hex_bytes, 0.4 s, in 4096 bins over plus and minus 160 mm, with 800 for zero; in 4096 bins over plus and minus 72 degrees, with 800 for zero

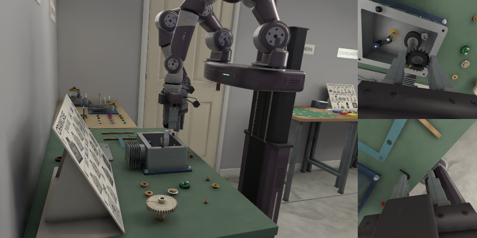R 27 347 1295, 1 100 0, 38 0 92, 38. L -15 259 1011, 0 100 -1, 45 -1 -89, 42. Base. Camera 426, 2 23 97, 100 -8 0

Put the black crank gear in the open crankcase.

8008008008008008009917D776C86B7FD801A5EA87800800800
